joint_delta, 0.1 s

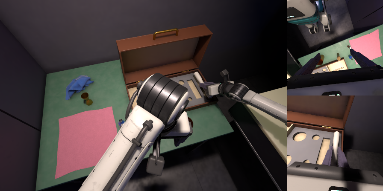R joints 110 14 -125 61 -85 36 -140, 762 -93 873, 68 17 -71, 24 -97 0, 21. L joints -18 144 54 84 142 -111 38, 363 250 1139, 0 0 -100, 0 100 0, 128. Torso joints 207. Base. Camera 253 280 1584, 53 -1 -85, -3 -100 -1

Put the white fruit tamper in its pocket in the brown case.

R491502500504484493513479 L500501500499500499500500
